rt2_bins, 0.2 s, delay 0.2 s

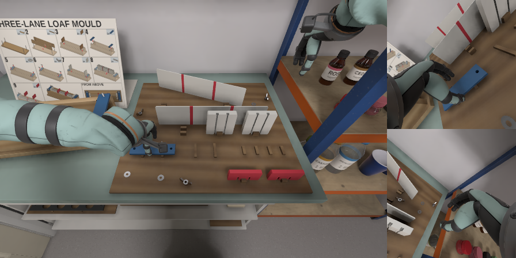R 575 -274 232, 0 0 -100, 98 -18 0, 36, tips 12 15 104, 18 64 105, 3 64 105. L 463 124 47, 0 0 -100, -100 0 0, 48, tips 13 -9 104, 18 -69 105, 3 -69 105. Base. Head 0 40. Camera 165 0 467, 65 0 -76, 0 -100 0

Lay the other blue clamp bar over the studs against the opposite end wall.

0 128 128 128 128 128 128 140 128 128 128 128 128 128 128 128 128 128 128 122 128 128 128 103 128 128 128 128 128 128 128 128 128 128 128 128 128 128
